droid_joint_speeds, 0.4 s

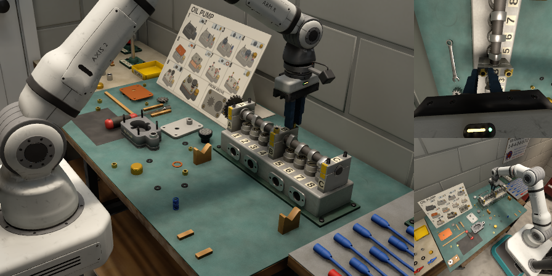R joints 6 38 85 0 57 -103, 663 -68 151, 0 0 -100, -99 -12 0, 20. Torso joints 483. Base. Camera -135 -857 709, 50 72 -48, 83 -56 1

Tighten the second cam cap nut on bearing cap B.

[0.00, 0.01, -0.01, 0.00, 0.00, -1.13, 0.94, 0.000, 0.000, 0.000, 0.000]
